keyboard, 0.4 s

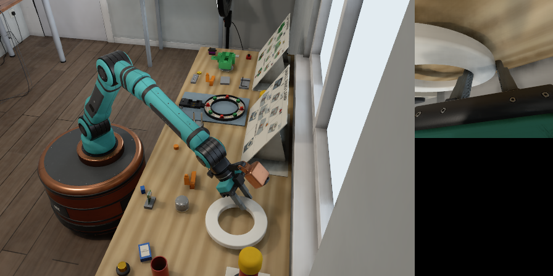R 131 982 796, 55 79 -28, 46 0 89, 42. Camera 1029, 0 65 76, 100 0 0

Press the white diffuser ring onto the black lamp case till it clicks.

> a6 r11 w28 q1 x10
